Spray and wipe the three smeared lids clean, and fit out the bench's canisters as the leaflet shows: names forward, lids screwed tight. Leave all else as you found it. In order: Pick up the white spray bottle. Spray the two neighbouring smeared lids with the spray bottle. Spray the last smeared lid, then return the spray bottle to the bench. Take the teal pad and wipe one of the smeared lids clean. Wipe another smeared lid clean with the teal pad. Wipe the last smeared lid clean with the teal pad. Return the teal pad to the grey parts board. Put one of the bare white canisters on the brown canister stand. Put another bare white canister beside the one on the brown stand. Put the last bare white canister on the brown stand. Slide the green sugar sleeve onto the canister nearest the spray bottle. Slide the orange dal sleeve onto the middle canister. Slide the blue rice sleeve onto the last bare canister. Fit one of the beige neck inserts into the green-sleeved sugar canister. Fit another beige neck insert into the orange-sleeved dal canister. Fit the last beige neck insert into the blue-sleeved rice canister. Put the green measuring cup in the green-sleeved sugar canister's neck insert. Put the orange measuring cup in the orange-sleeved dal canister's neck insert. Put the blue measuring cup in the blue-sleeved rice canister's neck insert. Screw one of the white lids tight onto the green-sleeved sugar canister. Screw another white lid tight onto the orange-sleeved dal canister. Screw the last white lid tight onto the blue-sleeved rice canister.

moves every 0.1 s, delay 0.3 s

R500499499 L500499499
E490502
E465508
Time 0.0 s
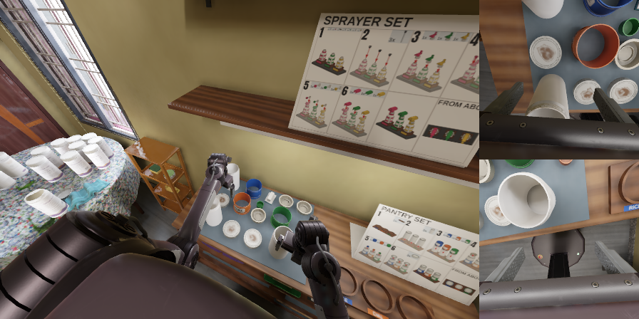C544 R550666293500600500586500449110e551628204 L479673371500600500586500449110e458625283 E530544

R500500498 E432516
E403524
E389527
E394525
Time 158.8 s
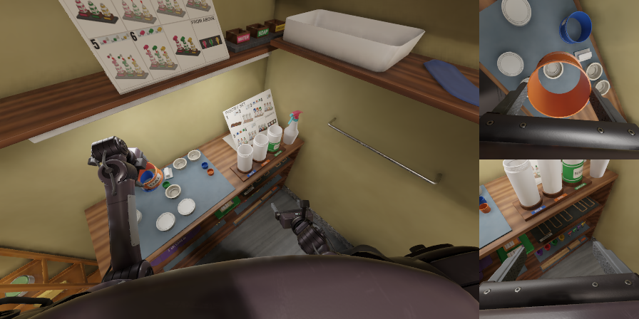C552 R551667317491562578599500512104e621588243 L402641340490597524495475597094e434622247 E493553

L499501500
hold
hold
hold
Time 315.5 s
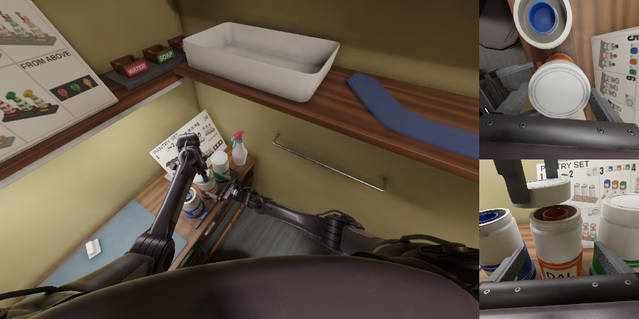C552 R466681350415522549550500587108e569617275 L456662352500600500436500577089e446617263 E493553

R493501502 L500506499
R494500502 L500507498
R494501503 L500507499
R494501503 L500507499
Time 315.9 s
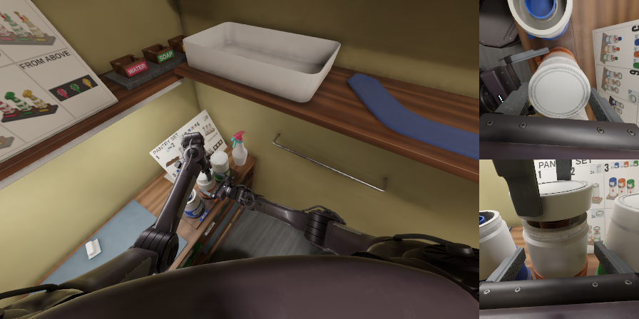C553 R459683354416523549550500587108e559616277 L458664354500600500436500577089e448616265 E493553

R495501502 L500506499
R497499501
L501500498500499500500
R501499499 L501500498
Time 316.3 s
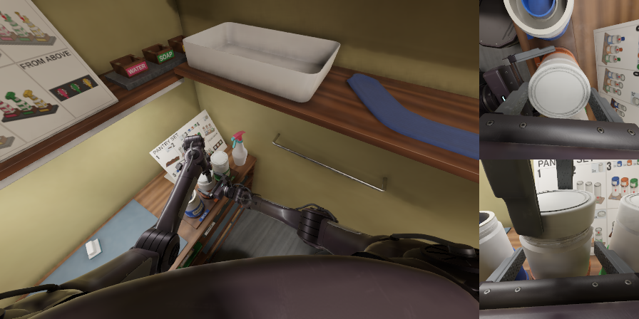C553 R456684355416523549550500587108e554616278 L458668354500600500436500577089e449616265 E493553

L501500499500500500500
R500499499500500500460 L500500499500502500500
R500499499500500500460 L500501499500508500500
R500498499500500500460 L500502499500517500500
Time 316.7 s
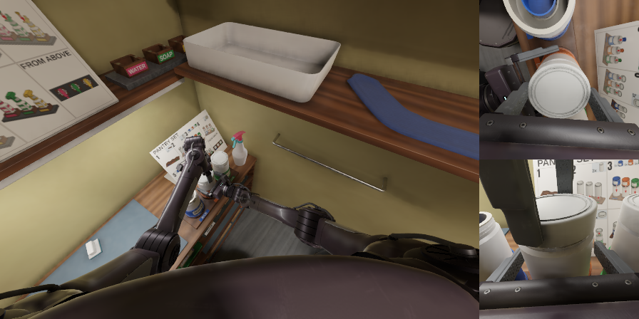C553 R456684356416523549550500587108e553615279 L458668354499600500436500576089e449616265 E493553

L500502498500533500500
R500499498500500500460 L499502498500547500500
R500499498500500500490 L499502498500553500500
R501499498500500501490 L499502498500554500500
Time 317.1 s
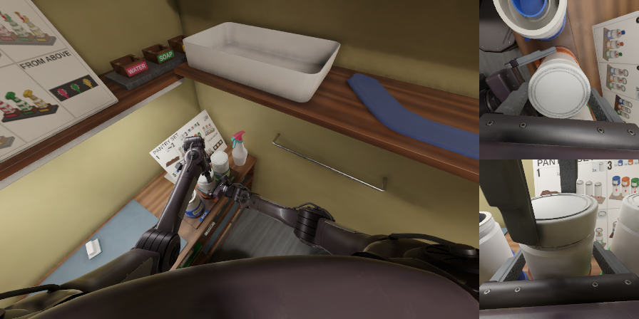C553 R455684356416523549550500587094e553615279 L458668355500600500446500584089e449616265 E493553

R501499498500500501490 L500502498500555500500
R501499498500500500490 L499502498500555500500
L499501498500554500500
L500501498500554500500
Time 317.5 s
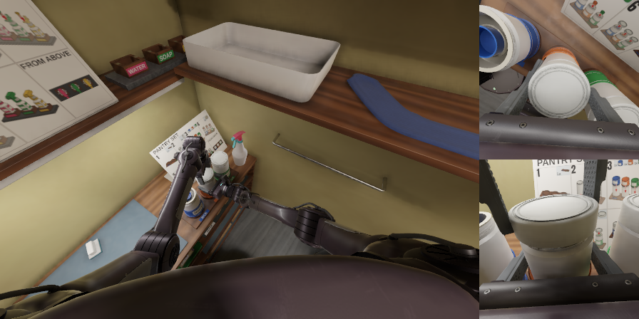C553 R455684356416523549550500587088e553615279 L458669355500600500518500598089e448616264 E493553

L500501498500555500500e497493512
L500501499500555500500
L500501499499554500500
L500501498499555500500
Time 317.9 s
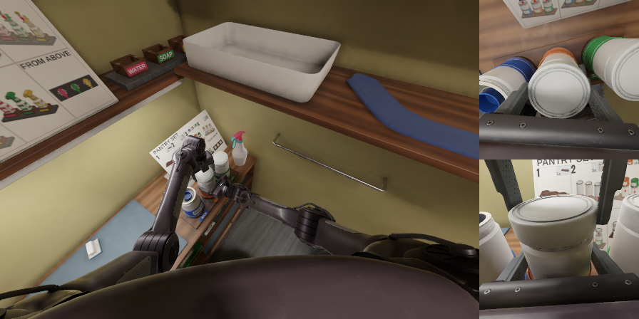C553 R456684356416523549550500586088e553615279 L458669354500600500584500554089e448616265 E493553

R500499498 L500501498500555500500
L500500498500554500500
L500500498499555500500
L500500498499555500500
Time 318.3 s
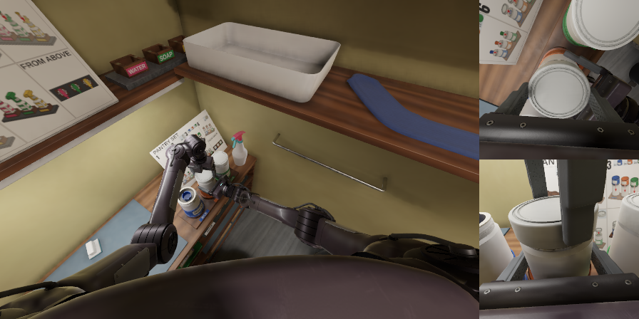C553 R456684356416523549550500586088e553615279 L458669355500600500597500475089e447613269 E493553

L500500498499554500500e493491511
L500500498499554500500e496495506
L500500498499554500500e498496505
L500500498499554500500e499497504
